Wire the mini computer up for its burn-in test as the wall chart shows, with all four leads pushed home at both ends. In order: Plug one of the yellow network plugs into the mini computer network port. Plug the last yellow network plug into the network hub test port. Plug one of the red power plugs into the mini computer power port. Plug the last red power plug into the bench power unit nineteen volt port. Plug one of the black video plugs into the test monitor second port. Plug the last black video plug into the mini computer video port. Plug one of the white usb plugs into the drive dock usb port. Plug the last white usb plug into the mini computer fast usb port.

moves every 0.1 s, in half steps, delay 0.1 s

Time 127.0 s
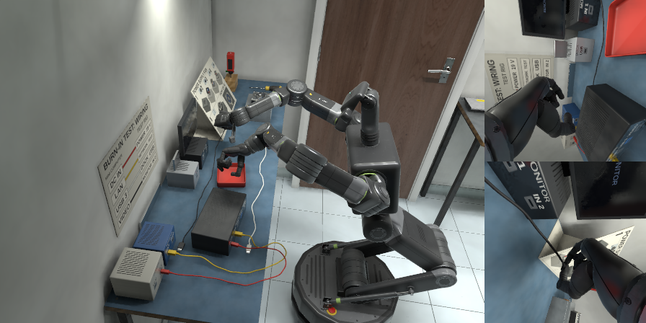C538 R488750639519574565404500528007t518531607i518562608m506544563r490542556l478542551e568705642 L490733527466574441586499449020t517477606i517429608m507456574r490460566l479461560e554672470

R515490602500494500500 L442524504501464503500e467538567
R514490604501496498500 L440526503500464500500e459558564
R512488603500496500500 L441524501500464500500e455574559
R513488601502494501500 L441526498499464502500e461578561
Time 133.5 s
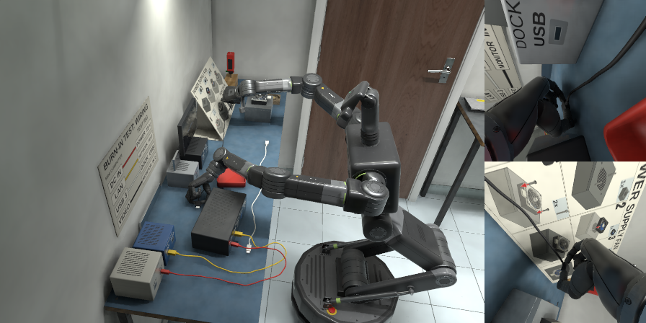C538 R494745689512573567402501517008t518531606i518562608m506546562r490543555l478542551e590706663 L463774528501573432600500501007t519469606i518438608m507456565r490460558l479460552e537719501

R498498460500476500500 L505402496t499492496i502512493m500499498l500499499e504444498
R494500455500470500500 L509392497500506500500t499494497i498510494r499499499e505438486
R494500452500468500500 L524406497500520500500r499498499l500499499
R494500452499468502500 L537430499500532500500
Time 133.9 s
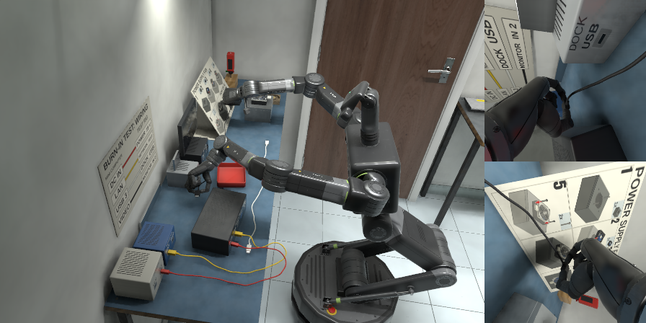C538 R492745682502573568400501502008t519531607i518562608m506546563r490543555l478542551e593707665 L463757528500573432600500500008t517469606i519438609m507455562r490459556l478459551e537708499

R494502452499470502500 L548460497500538500500t501492496i503512493
R492502451500470500500 L550478498501540498500t501490495i503514492m500500501r500499500
R494500452500468500500 L550490498501540498500t501488493i503516490
R494500452500468500500 L548494497501540498500t501486493i502517489e511480430
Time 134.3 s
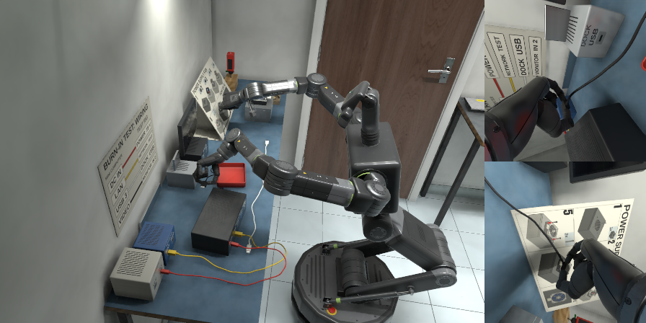C538 R490745674489573567402500483008t519531607i518562608m506546563r490543555l478542551e596708666 L470747528485573433598500478008t518469606i519438608m507455562r490457555l478458550e538699483

R493500454500470500500e503502502 L548498497500540500500t501483491i503519487
R493500454500468500500e502500501 L548498497500540500500t502481490i504521486
R493498454500468500500e504494501 L549498495501540498500
R494502452498468499500t499510495e500502500 L548498494501540498500t501483491i503519487
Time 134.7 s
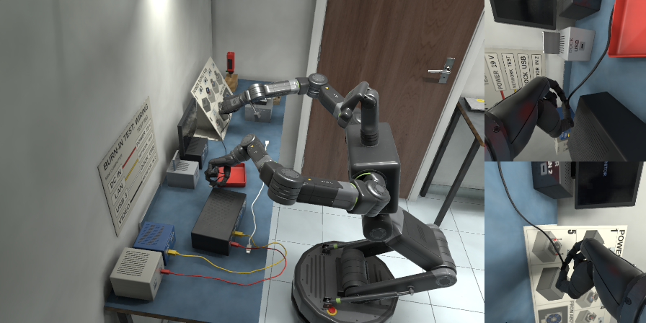C538 R488746664473573563409501459008t519531607i518562608m506546563r490543555l478542551e597708667 L479746528465573441586500449008t518469606i519438608m507455563r490457556l478458550e541695469

R493502454497468501500e500502500 L548500494501540498500t501485492i504517489
R493500454499468502500e496506499 L547498496500540500500t500483490i504519487
R493500454500470500500 L547498496500542500500t500485492i504517489
R493500454500470500500 L547498496501542498500t500489495i503514492m500500499
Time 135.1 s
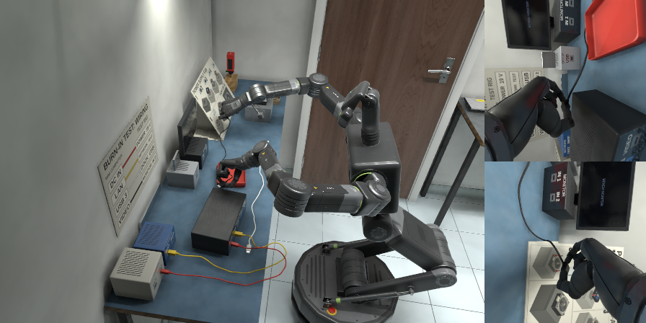C538 R485747655460573555420500440008t518531606i518562608m506546563r490543555l478542551e598708668 L488746528450573453569500427008t519469606i518438608m507455563r490457556l478458550e545695456

R493500454500468500500 L545498494501540498500t499493496i502511494
R493500454500468500500 L545498494501540498500t499491495i502513492
R493500454498468499500 L547498496500540500500t499493497i502511494
R492502456498468499500 L546498493500540500500t499492496i502512493
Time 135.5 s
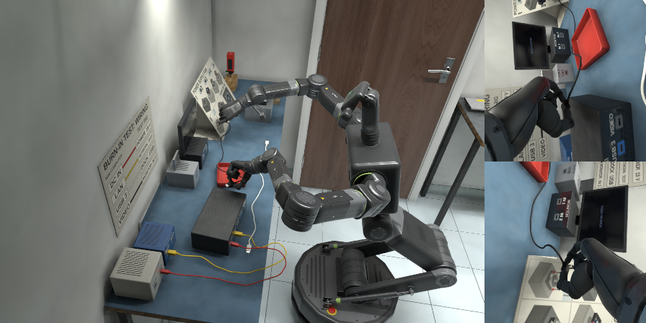C538 R483747645449573545435501424008t518531606i518562608m506546563r490543555l478542551e596710667 L497746528439573469545500411008t519469606i518438608m507455562r490457556l478458550e550697444

R490500454499468502500 L546498493501540498500t499493496i502511493
R490502454499470502500t501511495i502489494 L545498494501540498500t499492496
R492500456500470500500t501510495i502489495 L544498496500540500500m500500501e534500460
R492500456500468500500 L544500496500540500500t499493496e534502460
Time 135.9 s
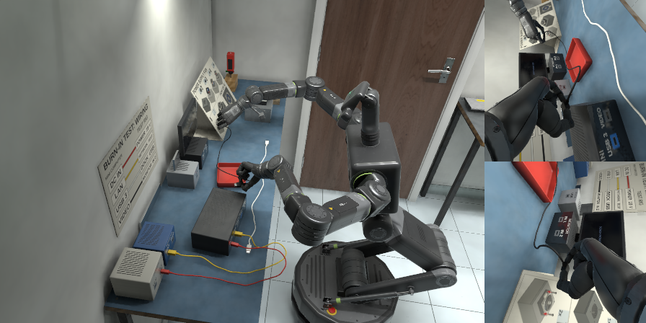C538 R481748637441574534450500413008t518531606i518562608m506546563r490543555l478542551e593712666 L504746528434573485522500402008t518469606i518438608m507455562r490457556l478458550e557700434

R493500454500468500500i501490495 L545500494501542498500i502511494e535506463
R492502456500468500500 L543502493501540498500t500492496i503512493e533508467
R491500460500472500500e474510482 L538500494500536500500t500490495i503514492
R493500468500476500500 L532504495498530499500t500491495i503513492
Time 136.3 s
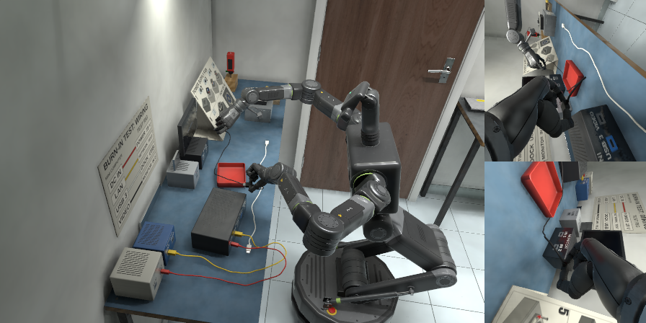C538 R479749626435574519472500404008t518531606i518562608m506546563r490543555l478542551e588715663 L514747528433574506491500400008t518469606i518438608m507455563r490457556l478458550e564700426

R495498475500482500500 L523510499500522500500t499493496i501511493m500500499
R498500482500488500500 L514518500501512498500i501511494
R500500490 L507514500500506500500t500494497
R502498497500496500500
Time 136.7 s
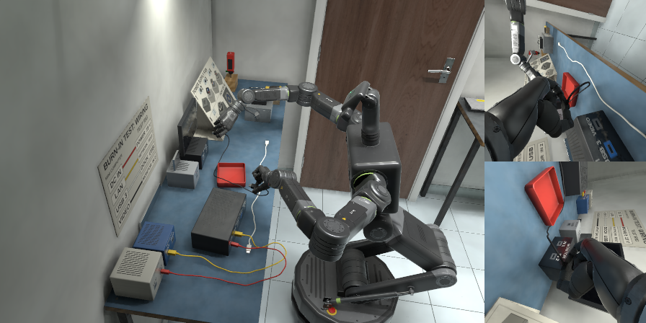C538 R477749621433574510485500401008t518531606i518562608m506546563r490543555l478542551e585717660 L519749528434574517475500403008t518469606i518438608m507455562r490457556l478458550e567702423

L503500499
R503496499
hold
hold
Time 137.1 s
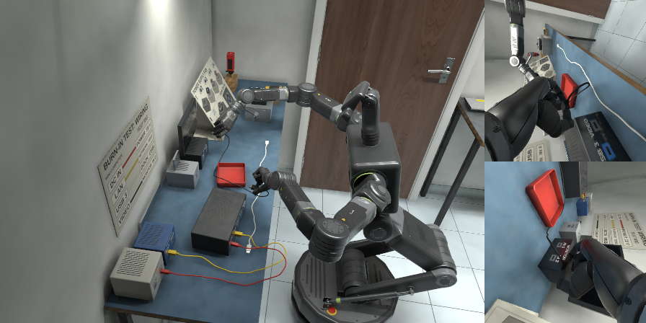C538 R477749620433574509487500401008t518531606i518562608m506546563r490543555l478542551e584717660 L519750528434573517474500403008t518469606i519438608m507455562r490457556l478458550e567702423

hold
R502498501
R501498503 L502496501
hold
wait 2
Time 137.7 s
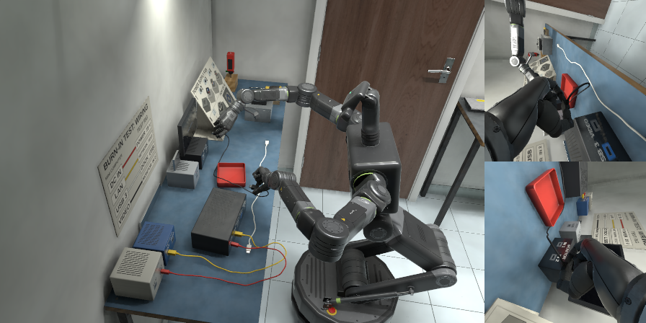C538 R477749621433574509487500401008t518531606i518562608m506546563r490543555l478542551e584717660 L519750528435574517474500403008t518469606i519438608m507455562r490457556l478458550e566702424

B498504500
B492514500
B485525500
B482531500
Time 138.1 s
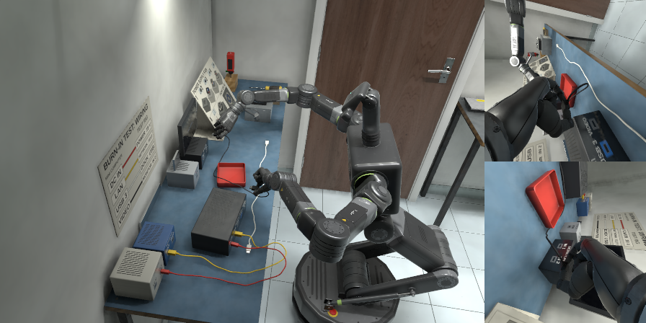C538 R478750618433574509487500401008t518531606i518562608m506546563r490543555l478542551e585717658 L520750525435574517474499403008t518469606i519438608m507455562r490457556l478458550e567702421

B485527501
L500500500 B492514500
hold
hold
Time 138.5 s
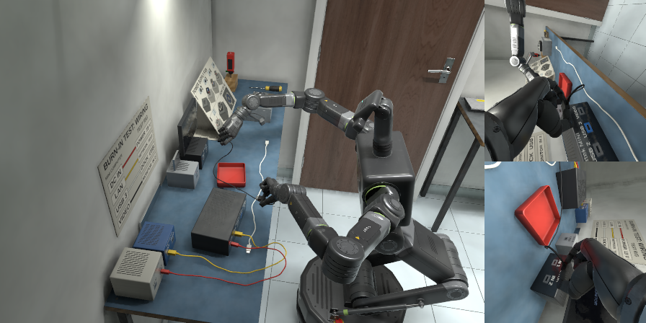C538 R483748605433574510487501401008t518531606i518562608m506546563r490543555l478542551e589717646 L525750512434573518474501403008t518469606i519438608m507455562r490457556l478458550e572702410

Rt499509496 L502498508498500499500
hold
hold
hold
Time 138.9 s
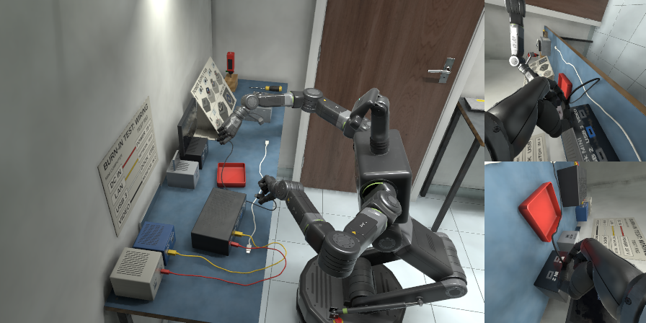C538 R482749608433574509487500401008t517531606i518562608m506546563r490543555l478542551e589717647 L524750515435574517474500403008t518469606i519438608m507455562r490457556l478458550e571702411

L500498500
hold
hold
hold
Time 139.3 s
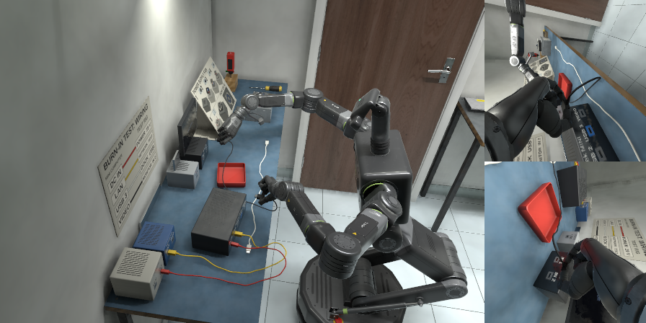C538 R482749608433574509487500401008t517531606i518563608m506546563r490543555l478542551e589717647 L524750515435574517474500403008t518469606i519438608m507455562r490457556l478458550e572702410

R498510499
R493526500
R487548501
R482560502
R476560503499502502500
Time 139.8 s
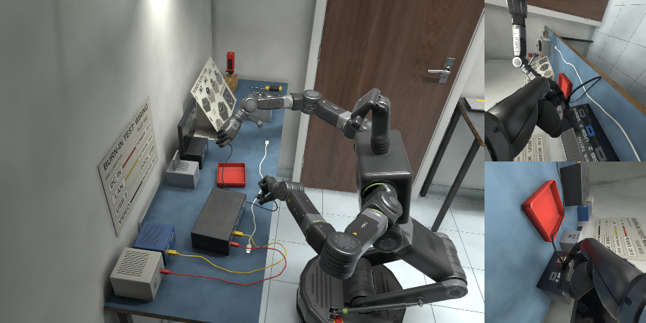C538 R481753608433574509487500401008t517531606i518563608m506546563r490543555l478542551e588720646 L524750514435574517474500403008t518469606i519438608m507455562r490457556l478458550e572702410

R474554502
R472536502
R471516504
R478504504e477500477
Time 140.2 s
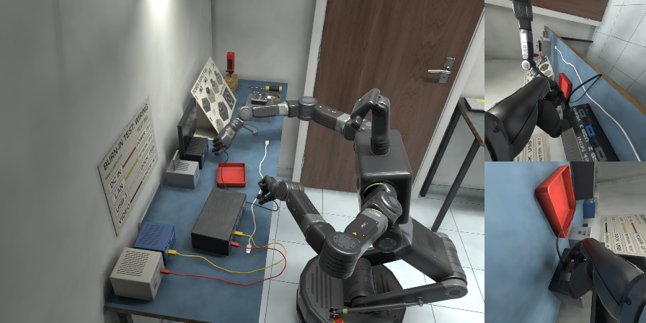C538 R475766608433574509486500401008t517531606i518563608m506546563r490543555l478542551e584726642 L524750514435574517474500403008t518469606i519438608m507455562r490457556l478458550e572702410

R487498501
R494496501
hold
hold
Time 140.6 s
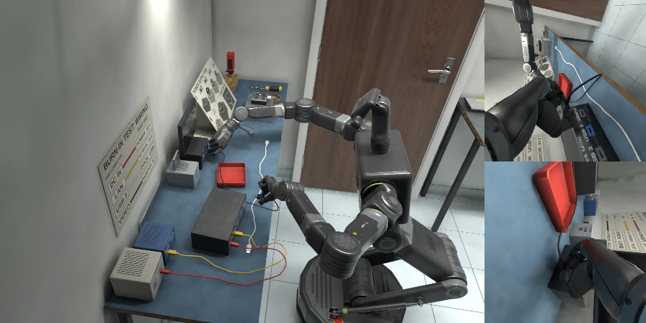C538 R471766609433574509486500401008t517531606i518563608m506546563r490543555l478542551e581726639 L524750514435574517474500403008t518469606i519438608m507455562r490457556l478458550e572702410

hold
R501498503
R499498504
R499498502
R498496499
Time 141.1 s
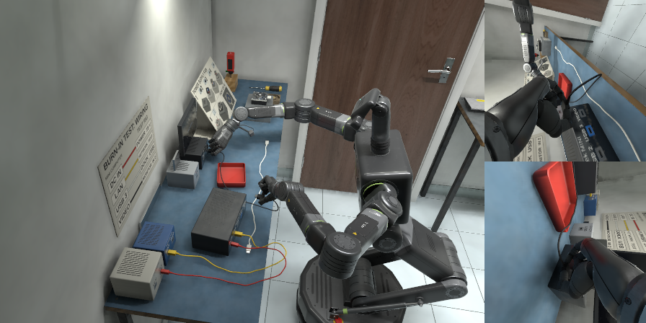C538 R471766609433574509486500401008t517531606i518563608m506546563r490543555l478542551e581726639 L524750514435574517474500403008t518469606i519438608m507455562r490457556l478458550e572702410

R496496495t501510495i502488494
R496498492t502513493i503486492
Rt501515492i503484491
R497500493t501517491i504483490
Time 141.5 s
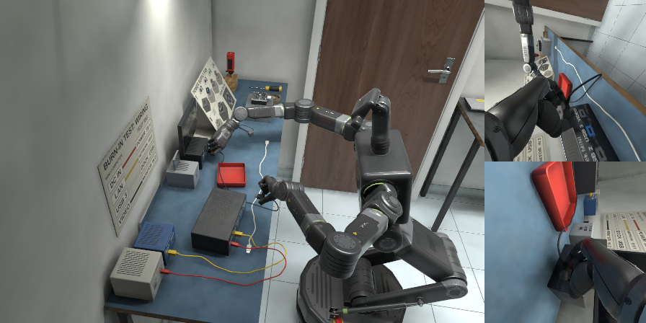C538 R470766609433574509486500401008t518531606i518562608m506546563r490543555l478542551e580726638 L524750514435574517474500403008t518469606i519438608m507455562r490457556l478458550e572702410

Rt501519489i504481488
R498500499t501521488i505479487
R499500502
R498500506
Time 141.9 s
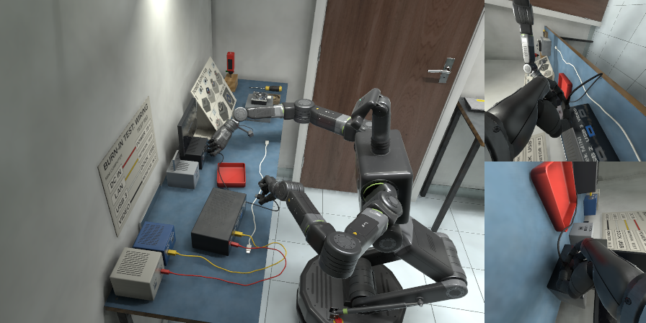C538 R470766609433574509486500401008t519531606i518562608m506546563r490543555l478542551e580727638 L524750514435574517474500403008t518469606i519438608m507455562r490457556l478458550e571702410

R497498508
hold
R495498504
R493498503
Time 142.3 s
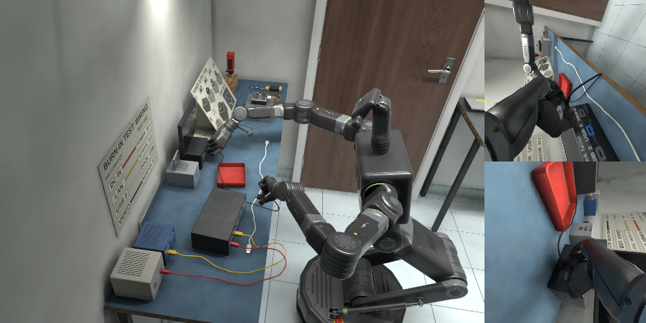C538 R470766609433574509487500401008t519531606i518562608m506546563r490543555l478542551e580727637 L524750514435574517474500403008t518469606i519438608m507455562r490457556l478458550e572702410

R493498503
R491498503
hold
hold
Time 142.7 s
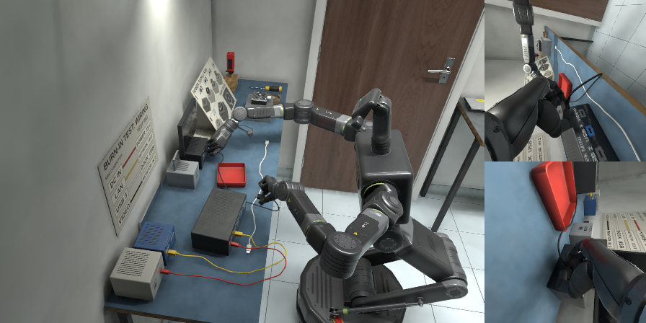C538 R470766609433574509486500401008t519531606i518563608m506546563r490543555l478542551e579727637 L524750514435574517474500403008t518469606i519438608m507455562r490457556l478458550e571702410

hold
R503500502
R509500501
R510500500
hold
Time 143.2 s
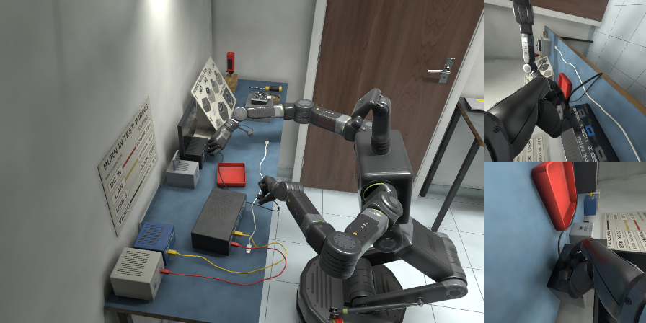C538 R470767609433573509486500401008t518531606i518562608m506546563r490543555l478542551e580727638 L524750514435574517474500403008t518469606i519438608m507455562r490457556l478458550e571702410

hold
R503496499
R500498500
R497498501
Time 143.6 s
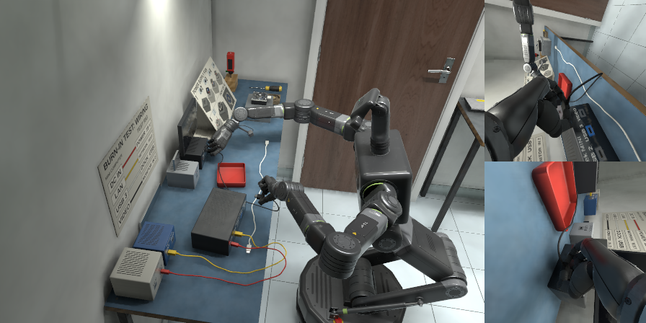C538 R470767609433574509486500401008t518531607i518562609m506546563r490543555l478542551e580727638 L524750514435574517474500403008t518469606i519438608m507455562r490457556l478458550e572702410

R496498502t500517490i504482488m500500499
hold
Rt500519489i504480487
Rt501521488i505479486
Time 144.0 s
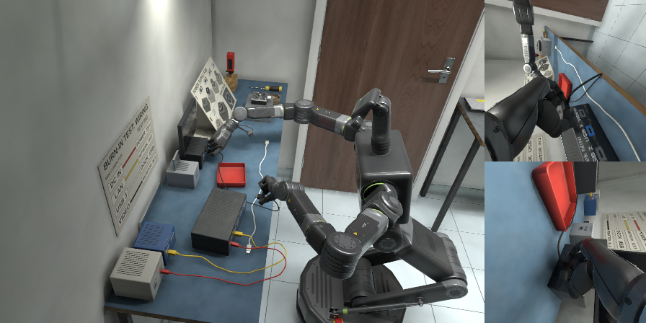C538 R470767609433574509486500401008t518531607i518562608m506546562r490543555l478542551e580727638 L524750514435574517474500403008t518469606i519438608m507455562r490457556l478458550e572702410

Ri504479486
Rm500500501
R496498502
R493498503
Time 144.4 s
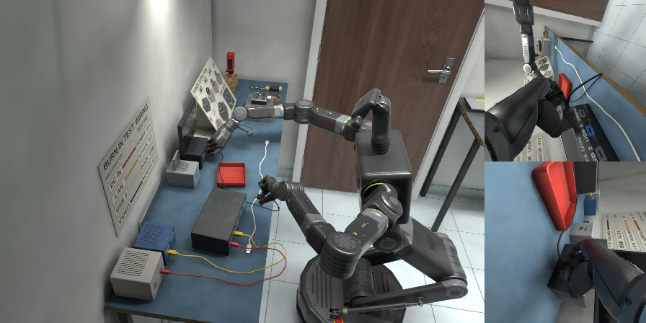C538 R470767609433574509486500401008t518531607i518562608m506546562r490543555l478542551e580727638 L524750514435574517474500403008t518469606i519438608m507455562r490457556l478458550e572702410

R491498503
R488498504
R487500505
R484500506
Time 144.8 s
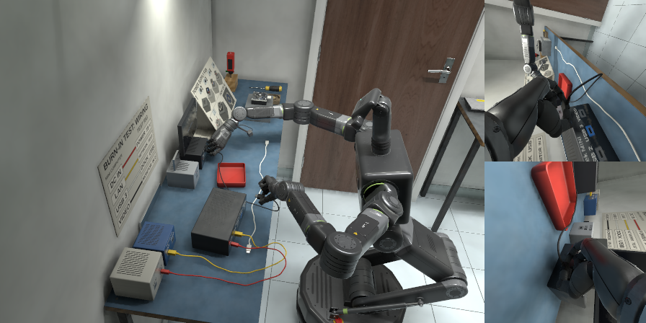C538 R470766609433574509487500401008t519531606i518562608m506546563r490543555l478542551e579727637 L524750514435574517474500403008t518469606i519438608m507455562r490457556l478458550e571702410

R487500505
R489500505
Lt501494498i501511493m500500501
hold
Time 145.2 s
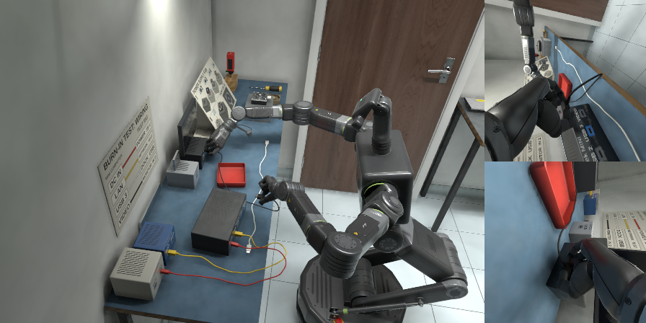C538 R469766609433574509487500401008t519531606i519563608m506546563r490543555l478542551e578728635 L524750514435574517474500403008t518469606i519438608m507455562r490457556l478458550e571702410

hold
hold
R499502504
R508502503
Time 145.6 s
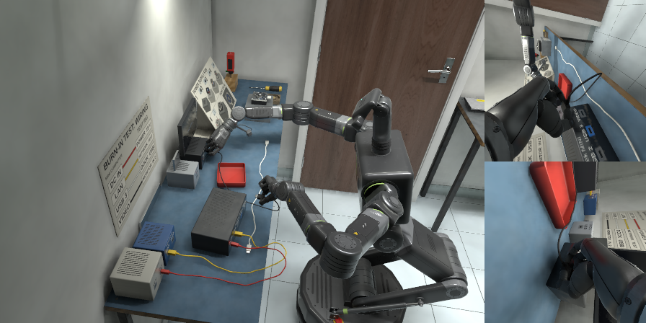C538 R469766609433574509487500401008t519531606i519563608m506546563r490543555l478542551e578728635 L524750514435574517474500403008t519470607i518438608m507455563r490457556l478458550e571702410

R508502503
R506502502501500498500
R506500502t502521488
hold
